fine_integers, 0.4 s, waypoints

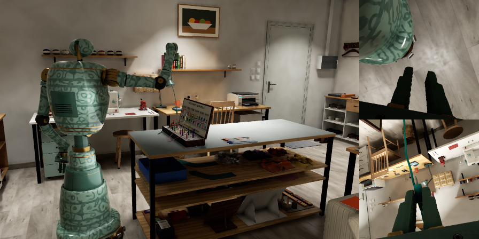R 499 -511 1393, 81 27 -53, -31 95 0, 10. L 106 259 554, -19 0 -98, -1 100 0, 20. Base. Camera -1689 -1146 1404, 95 24 -20, 25 -97 1
49898,-51140,139265,-3358,21038,1903,1042,10574,25935,55414,101,-29497,-16,1977,0,0,0

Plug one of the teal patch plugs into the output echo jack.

49820,-51105,139326,-3347,21036,1894,0,10549,25961,55411,101,-29500,-10,1977,-6501,-3705,366
